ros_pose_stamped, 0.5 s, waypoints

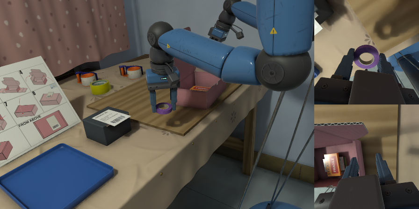R 498 -262 154, 38 18 -91, 23 -97 -10, 40. L 387 200 109, 12 -4 -99, -64 -77 -5, 52. Base. Camera -102 711 434, 65 -64 -41, -73 -67 -11
right_pose: {position: {x: 0.4977, y: -0.2624, z: 0.1542}, orientation: {x: -0.971, y: -0.102, z: -0.202, w: 0.071}}
right_gripper: {position: 0.0397}
left_pose: {position: {x: 0.3872, y: 0.1998, z: 0.1088}, orientation: {x: -0.938, y: 0.341, z: -0.062, w: 0.004}}
left_gripper: {position: 0.0522}
base: {forward: 0.0000, left: 0.0000, turn_left: 0.000}

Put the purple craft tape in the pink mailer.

right_pose: {position: {x: 0.4979, y: -0.2620, z: 0.1542}, orientation: {x: -0.971, y: -0.103, z: -0.202, w: 0.072}}
left_pose: {position: {x: 0.3995, y: 0.0580, z: 0.1196}, orientation: {x: -0.877, y: 0.478, z: -0.053, w: -0.005}}
left_gripper: {position: 0.0462}
base: {forward: 0.0000, left: -0.0001, turn_left: 0.000}
